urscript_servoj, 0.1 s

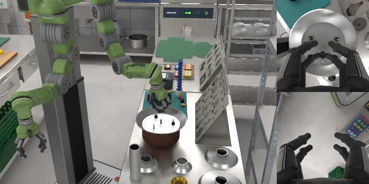R joints 75 -29 73 66 125 142 -8, 173 -547 196, 0 0 -100, 53 85 0, 60, tips 18 -38 147, 18 38 147, -18 38 147, -18 -38 147. L joints -26 14 27 70 49 -154 -103, 515 51 188, 4 26 -96, 99 -14 0, 25, tips 18 21 146, 18 -21 147, -18 -14 144, -18 14 145. Torso joints 837. Base. Camera 1198 -1354 1149, -44 76 -48, 87 49 -3
servoj([1.3114, -0.5070, 1.2706, 1.1499, 2.1786, 2.4702, -0.1464]) # right
rq_move(134) # right
set_thumb([0.018, -0.038, 0.147]) # right
set_index([0.018, 0.038, 0.147]) # right
set_middle([-0.018, 0.038, 0.147]) # right
set_ring([-0.018, -0.038, 0.147]) # right
servoj([-0.4624, 0.2380, 0.4735, 1.2238, 0.8520, -2.6820, -1.7931]) # left
rq_move(204) # left
set_thumb([0.018, 0.021, 0.146]) # left
set_index([0.018, -0.021, 0.147]) # left
set_middle([-0.018, -0.014, 0.144]) # left
set_ring([-0.018, 0.014, 0.145]) # left
set_torso([0.837])
set_base([0.000, 0.000, 0.0000])

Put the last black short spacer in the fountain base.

servoj([1.3117, -0.5090, 1.2722, 1.1508, 2.1784, 2.4715, -0.1475]) # right
servoj([-0.5432, 0.3050, 0.3906, 1.2066, 0.7728, -2.5753, -1.9009]) # left
set_thumb([0.018, 0.020, 0.146]) # left
set_index([0.018, -0.020, 0.146]) # left
set_middle([-0.018, 0.003, 0.137]) # left
set_ring([-0.018, -0.003, 0.137]) # left
set_base([0.000, 0.000, -0.0002])
